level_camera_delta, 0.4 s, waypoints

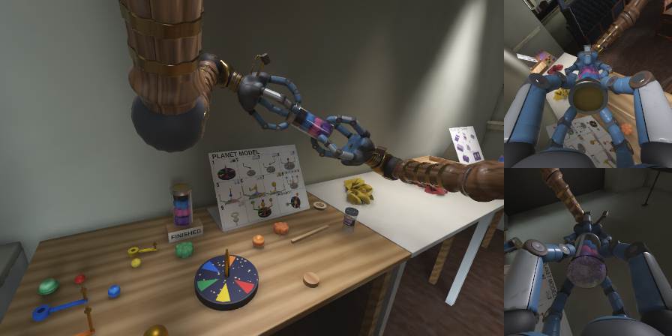R 242 130 762, -90 -43 1, 21 -42 88, 68, tips 0 -45 179, 41 0 179, 0 42 179, -45 -1 179. L 125 74 765, 90 43 -2, 9 -24 -97, 69, tips 0 45 178, 44 0 178, 0 -44 179, -45 0 178. Base. Camera 516, 1 33 94, 100 -4 0

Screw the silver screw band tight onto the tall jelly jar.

R500500500500500500480t500521492i473500488m500472487r529500488 L500499500500500499485t500480491i471500488m501529488r529500488 B500500500
